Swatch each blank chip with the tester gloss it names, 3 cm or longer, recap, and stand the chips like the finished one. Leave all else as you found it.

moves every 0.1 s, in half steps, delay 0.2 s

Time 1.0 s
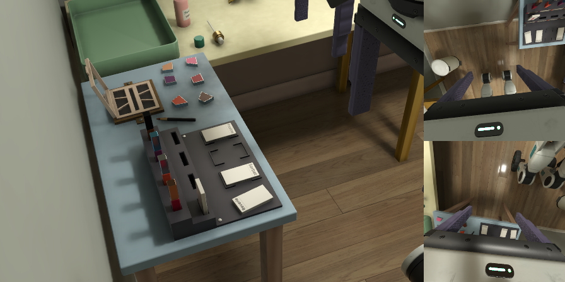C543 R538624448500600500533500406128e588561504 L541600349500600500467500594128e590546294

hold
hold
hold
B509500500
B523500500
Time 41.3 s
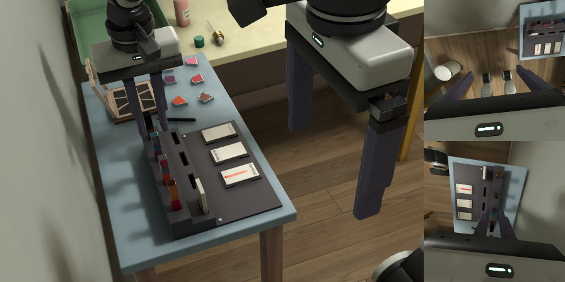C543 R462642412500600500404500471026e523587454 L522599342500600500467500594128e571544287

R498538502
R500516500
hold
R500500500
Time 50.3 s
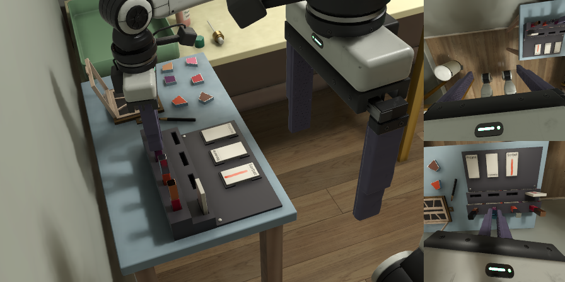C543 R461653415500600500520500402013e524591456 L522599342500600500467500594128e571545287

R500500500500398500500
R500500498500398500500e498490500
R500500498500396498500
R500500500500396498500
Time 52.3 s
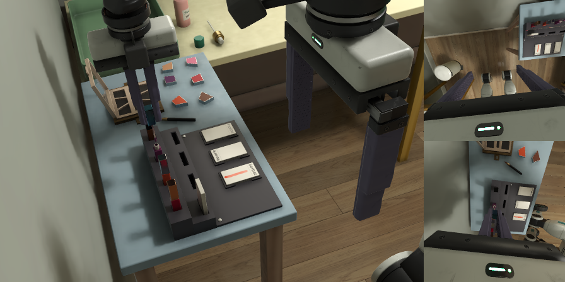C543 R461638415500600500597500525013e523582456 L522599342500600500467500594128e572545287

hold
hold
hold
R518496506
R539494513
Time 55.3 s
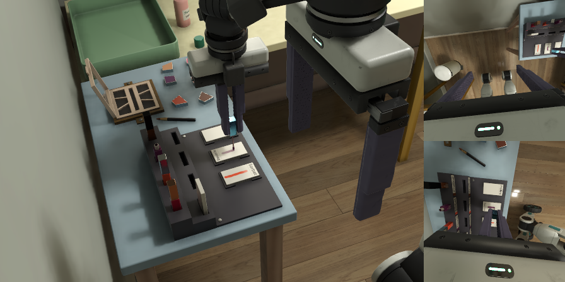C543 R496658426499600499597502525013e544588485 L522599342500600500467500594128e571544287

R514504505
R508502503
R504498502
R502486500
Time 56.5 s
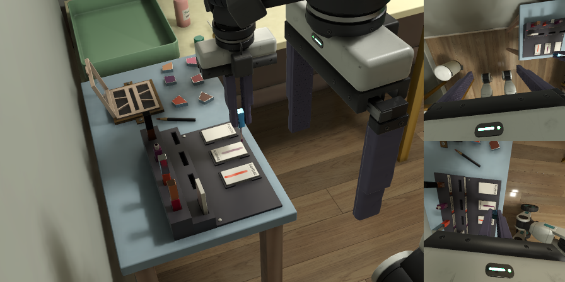C543 R500654427500600500597500525013e546587487 L522599342500600500467500594128e571544287

R461432487
R443436481
R428450478e450482448
R416472475
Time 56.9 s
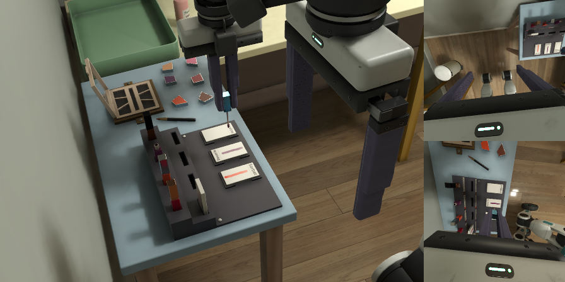C543 R494643425500600500597500525013e541585483 L522599342500600500467500594128e571544287

R410490472
R412502472
R416506473
R435512480
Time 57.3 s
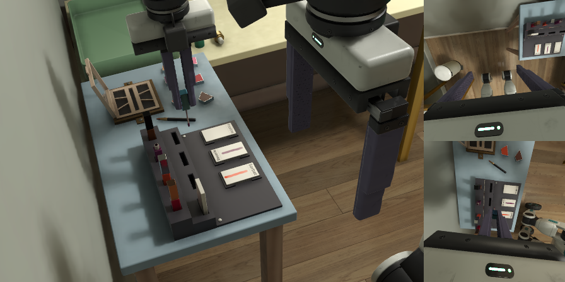C543 R474635419501600500597499525013e530583469 L522599342500600500467500594128e572545287

R457518488
R478514494
R492508497
hold
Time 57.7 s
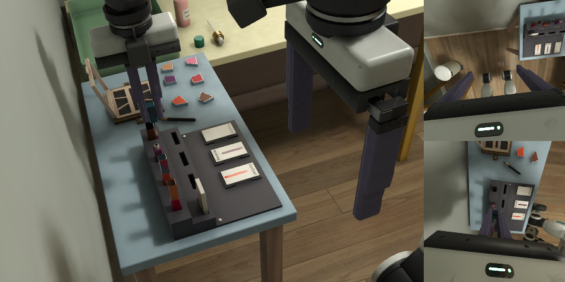C543 R461638415501600500597499525013e523583456 L522599342500600500467500594128e572545287

hold
hold
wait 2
R498508500500522500500
R498518502500544500500
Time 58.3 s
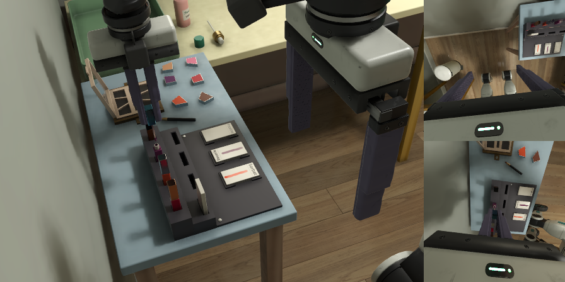C543 R461638415500600500597500525013e523583456 L522599342500600500467500594128e571545287

R500524500498550500500
R500528500498550500500
R500534502496550498500
R500540502496548496500e506514504
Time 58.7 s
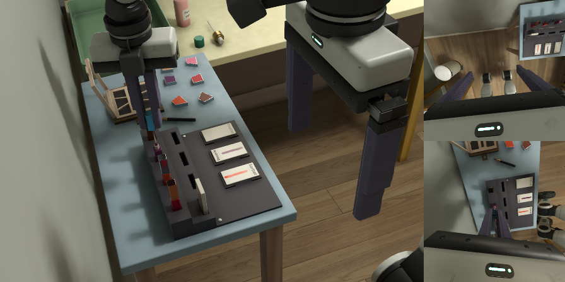C543 R461642415500600499600500494013e523585456 L522599342500600500467500594128e571545287

R500540502496538498500e502508504
R500532500496520500500e503510506
R500518498498470502500
R500506496500420504500
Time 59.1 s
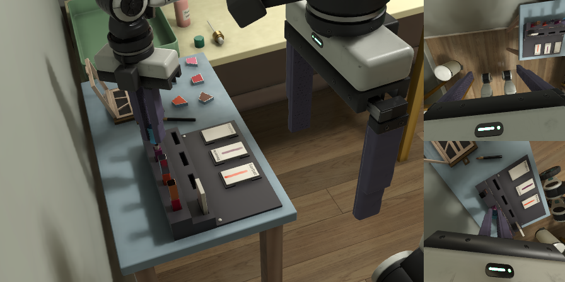C543 R461651415501600496593497463013e524588456 L522599342500600500467500594128e571544287

R502504496504400504500
R503504494504402502500
R500506498504438500500
R500504500502478502500
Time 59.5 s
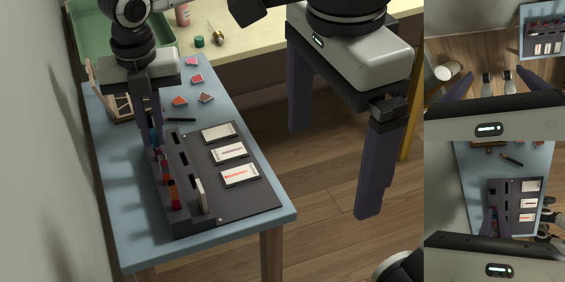C543 R461652415500600498600500510013e524589456 L522599342500600500467500594128e571544287

R500500502
hold
hold
hold
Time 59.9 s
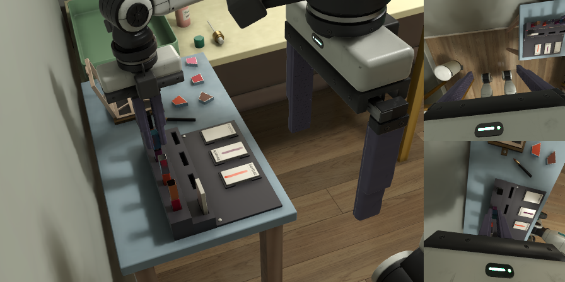C543 R461653415500600500593500537013e524589456 L522599342500600500467500594128e571544287

R500504500
R500508500500508500500
R500506500500542500500
R500504500500578498500e500500498
R500504500500594498500
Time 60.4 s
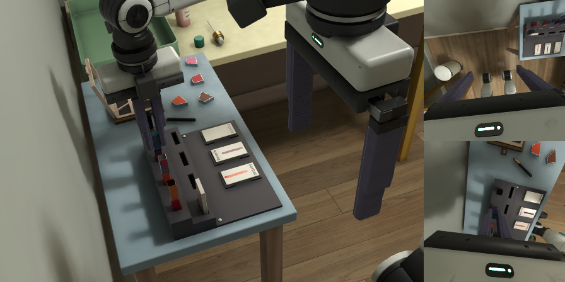C543 R461653415500600500594500534013e524589456 L522599342500600500467500594128e571544287

R500504500500596500500
R500504500500598500500
R500504500500598500500e500502500
R500502500500598500500
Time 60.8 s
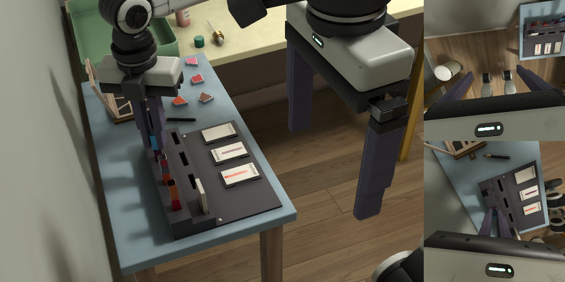C543 R461653415500600500595500470013e524590456 L522599342500600500467500594128e571544287

R500502500500598500500
R500502500500598500500
R500502500500596500500e498500498
R500502500500596500500
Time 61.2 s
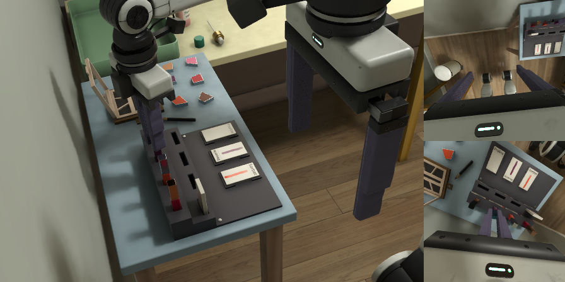C543 R461653415500600500549500413013e524591456 L522599342500600500467500594128e571544287

R500502500500598500500
R500502500500598500500
R500502500498596500500
R500502500498596500500e498500500
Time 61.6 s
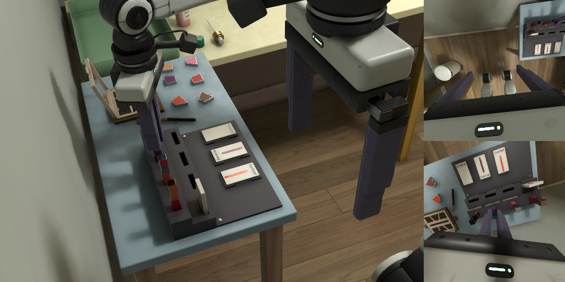C543 R461653415500600500487500401013e524591455 L522599342500600500467500594128e571544287

R500502500500598500500
R500502500500598500500
R500502500500590500500
R500502500500556500500
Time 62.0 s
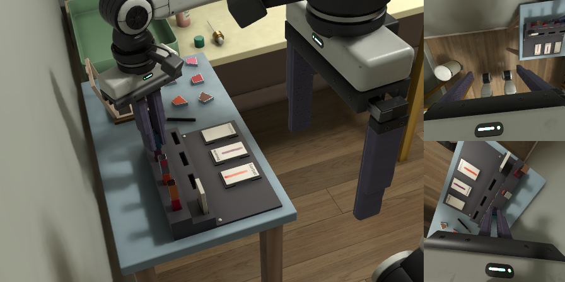C543 R461654415500600500423500436013e524592455 L522599342500600500467500594128e571544287

hold
hold
hold
R500502500500500500513
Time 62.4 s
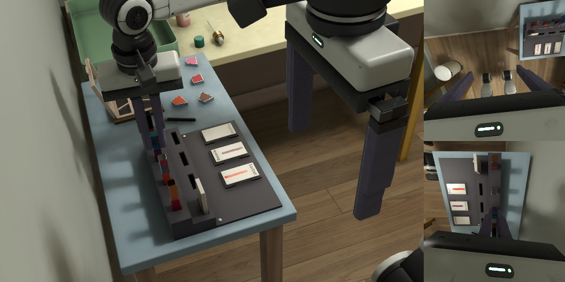C543 R461654415500600500401500484013e524593455 L522599342500600500467500594128e571544287

hold
hold
hold
R500498500500476500500
R500498500500434500500
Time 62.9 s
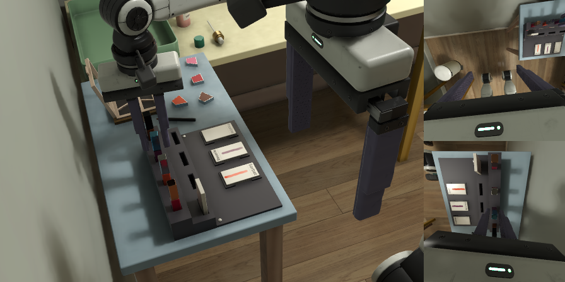C543 R461654415500600500401500484026e524593455 L522599342500600500467500594128e571544287

R500498500500406500500e500488504
R500498500500400500500
R500498500500398500500
R498500500500398500500
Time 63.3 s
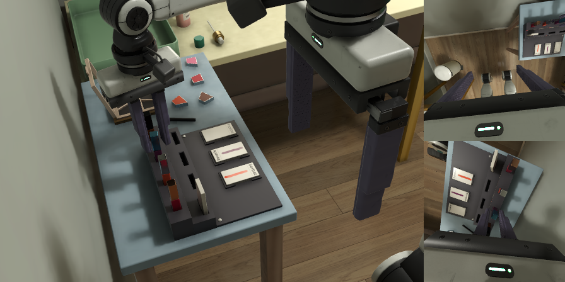C543 R461654415500600500417500444026e524592455 L522599342500600500467500594128e571544287

R498500500500398500500
R500500500500398500500
R502500500500398500500e500490504
R500500500500398500500
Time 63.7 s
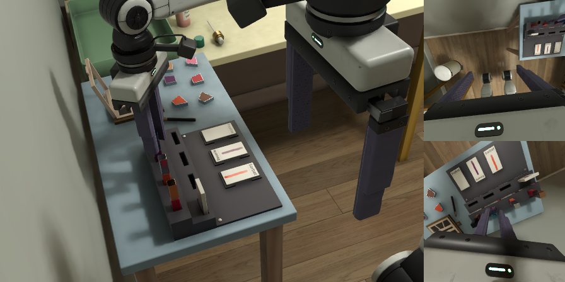C543 R461654415500600500480500402026e524592455 L522599342500600500467500594128e571544287

R500500500500398500500
R500500500500398500500
R500500500500398500500
R500500500500398500500
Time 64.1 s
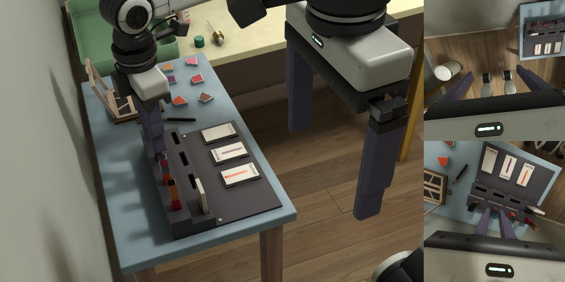C543 R461654415500600500555500417026e524590456 L522599342500600500467500594128e571544287

R500500500500396500500e498490500
R500500500500396500500
R500500500500398500500
R500502500500398500500
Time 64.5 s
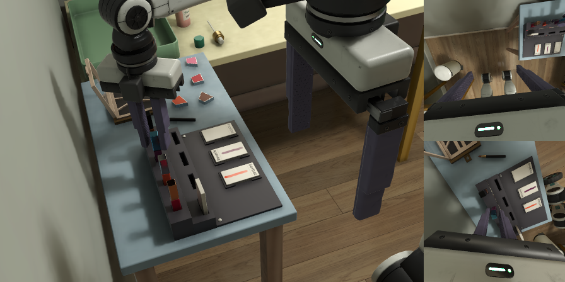C543 R461654415500600500598500480026e524589456 L522599342500600500467500594128e571544287

R500500500500398502500
R500500500500398502500
R500500502500398500500e498492500
R500500500500398500500
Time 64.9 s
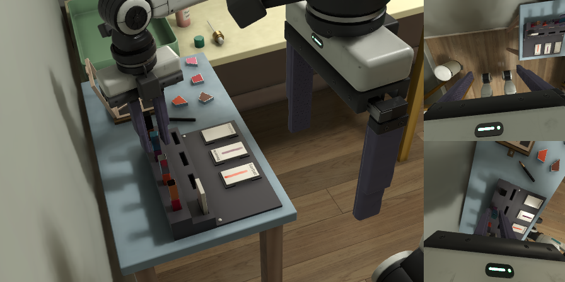C543 R461654415500600500583500555026e524589456 L522599342500600500467500594128e571544287

R500498498500398500500
R500500500500398500500
R500502500500422500500
R500502500500462500500
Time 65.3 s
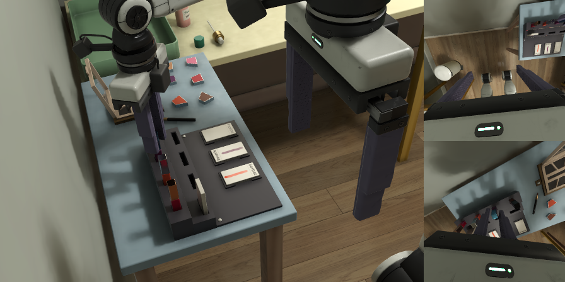C543 R461653415500600500520500598026e524588456 L522599342500600500467500594128e571544287

hold
hold
R500500500500502500483
hold
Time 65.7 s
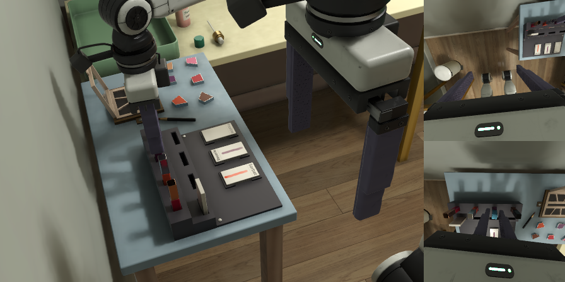C543 R461654415500600500483500599026e523588456 L522599342500600500467500594128e571544287

hold
hold
hold
hold
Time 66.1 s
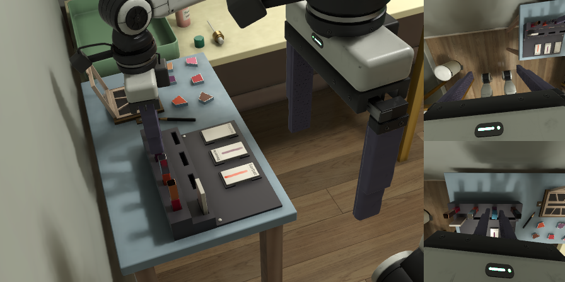C543 R461654415500600500484500599020e523588456 L522599342500600500467500594128e571544287

R500500500500506500500
R500500500500544500495
R500500500500584500500e502498502
R500500500500600500500
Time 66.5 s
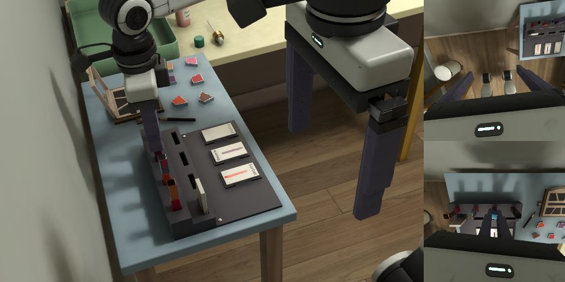C543 R461654415500600500486500599013e523588456 L522599342500600500467500594128e571544287

R500500500500604500500
R500500500500604500500
R500500500500604500500e498496500
R500500500502604500500
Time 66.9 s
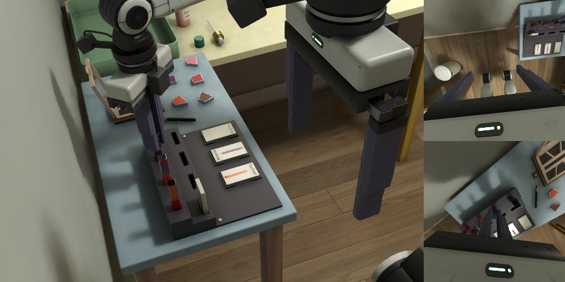C543 R461654415500600499554500584013e524589456 L522599342500600500467500594128e571544287

R500500500500604500500
R500500500500604500500
R500500500500606498500
R500500500500606498500
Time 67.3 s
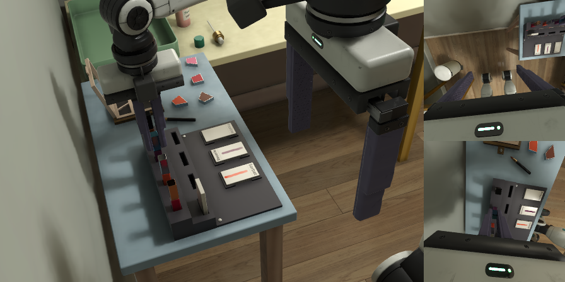C543 R461654415500600500595500530013e524589456 L522599342500600500467500594128e571544287

R500500500500604500500e500500500
R502500500500604500500
R500500500500604500500
R500500500500604498500
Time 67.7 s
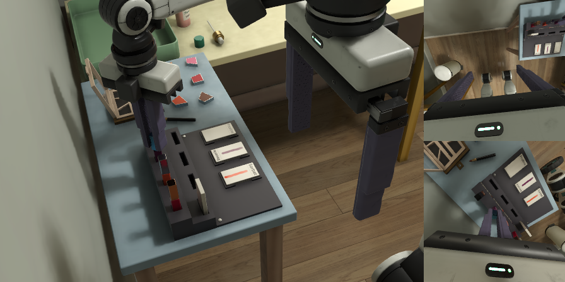C543 R461654415500600500588500452013e524590456 L522599342500600500467500594128e571544287

R500500500498604498500
R502500500498604500500e500502502
R502500500500604500500
R500500500500604500500
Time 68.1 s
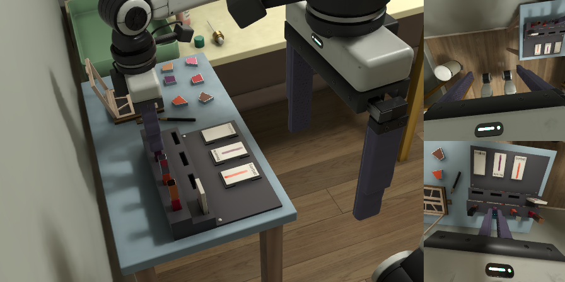C543 R460654415500600500517500401013e524591455 L522599342500600500467500594128e571544287

R500502498500604500500e502504500
R500500498498604500500
R500500500498604500500
R500500500498604500500
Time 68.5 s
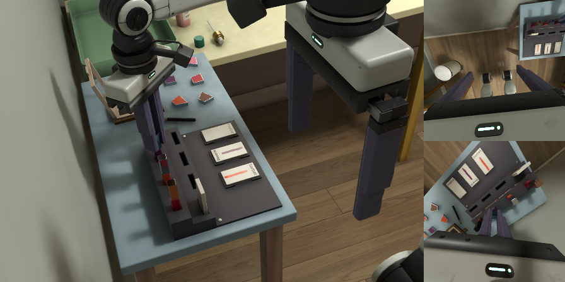C543 R461654415500600500441500419013e524592455 L522599342500600500467500594128e571544287

R500500498500598500500e500498500
R500500498500562500500
hold
hold
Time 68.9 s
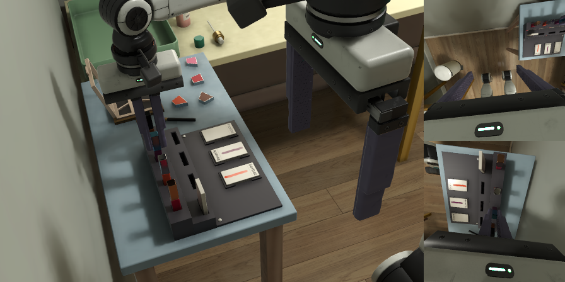C543 R461654415500600500403500475013e524593455 L522599342500600500467500594128e571544287

hold
R500500500500506500512
hold
hold
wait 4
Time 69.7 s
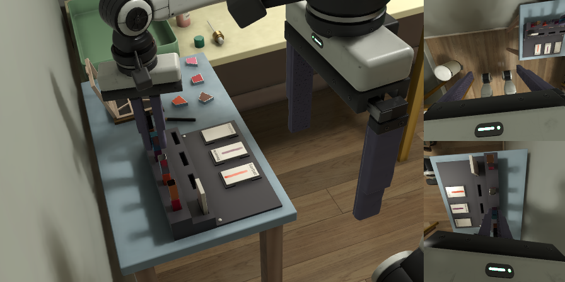C543 R461654415500600500400500491014e524593455 L522599342500600500467500594128e571544287

hold
R500490500500496500500
R500470500500488500500
R498450504500482500500
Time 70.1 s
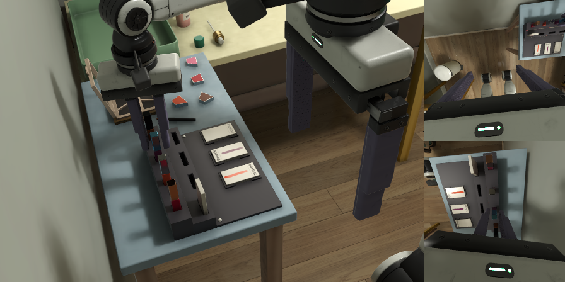C543 R461654415500600500400500493026e524593455 L522599342500600500467500594128e571544287

R497436514500476500500
R489446535500476500500
R478474566500484500500
R478512572500490500500
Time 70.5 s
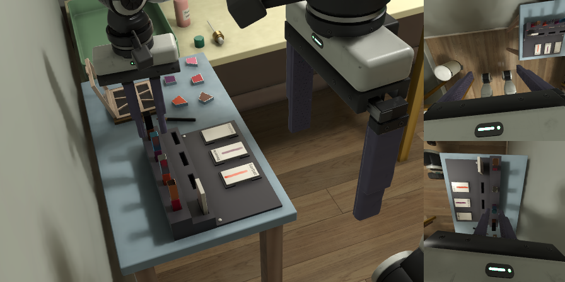C543 R460644416500600500402500479026e523589455 L522599342500600500467500594128e571544287

R486548549
R492562523500498500500
R497556508
R500538500
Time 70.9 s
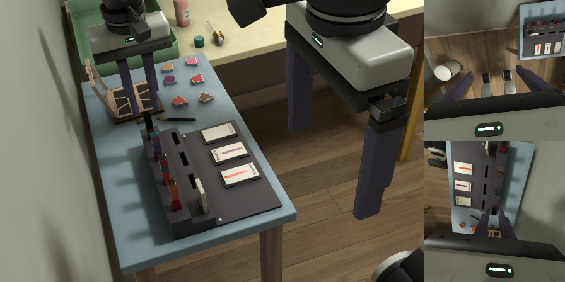C543 R457643428500600500404500471026e525588459 L522599342500600500467500594128e571544287

R500516500
hold
hold
R500500500500500500482
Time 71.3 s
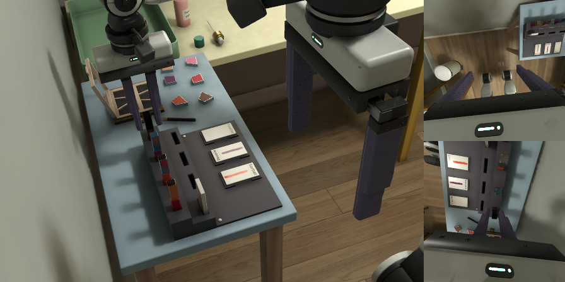C543 R456654430500600500405500470026e525592459 L522599342500600500467500594128e571544287

hold
hold
hold
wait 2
R500500498500492500500
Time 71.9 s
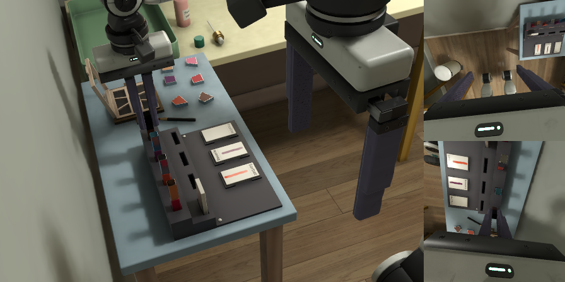C543 R456654430500600500405500470013e525592459 L522599342500600500467500594128e571544287

R500500498500454500500
R500500500500414500500e496488500
R500500500500396500500
R500500500500392500500
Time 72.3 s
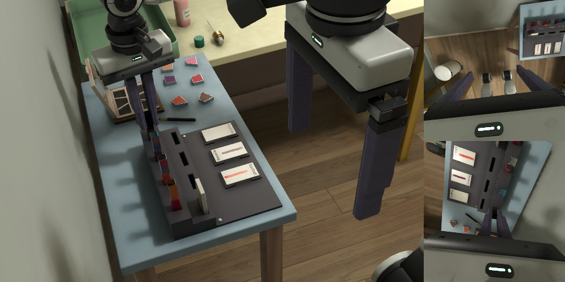C543 R456654430500600500414500448013e525592459 L522599342500600500467500594128e571544287

R500500500500390500500
R500500500500390500500
R500500500500392500500
R500500500500392500500
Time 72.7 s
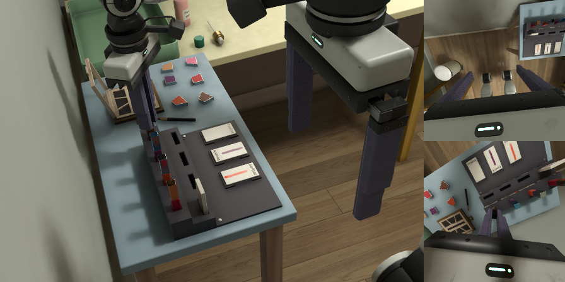C543 R456654430500600500481500402013e525590459 L522599342500600500467500594128e571544287

R500500500500392500500e500492502
R500500500500392500500
R500500500500392500500
R500500500500392500500
